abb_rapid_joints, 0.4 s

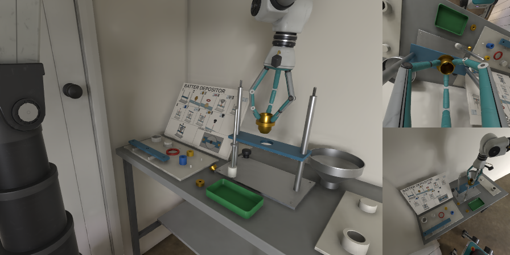R joints 92 82 -106 116 87 -71 -22, 460 -441 223, 5 10 -99, 57 82 11, 35, tips 0 -23 198, 21 12 199, -21 12 199. Torso joints 468. Base. Camera -224 -468 402, 88 36 -32, 38 -93 0
MoveAbsJ [92.0,82.4,-106.3,116.4,86.7,-71.3,-21.6], vmax, fine, tool0;
g_MoveTo 34.5;
Set_thumb [0.0,-22.7,198.2];
Set_index [21.4,12.1,198.9];
Set_middle [-20.6,11.8,198.7];
Set_torso [467.8];
Set_base [0.0,0.0,0.0];

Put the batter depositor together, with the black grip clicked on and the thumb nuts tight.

MoveAbsJ [90.3,78.6,-109.5,110.8,85.3,-66.2,-22.6], vmax, fine, tool0;
g_MoveTo 20.1;
Set_thumb [0.0,-7.7,194.1];
Set_index [-1.4,0.2,191.0];
Set_middle [1.4,0.1,190.9];
Set_base [0.3,0.0,0.0];
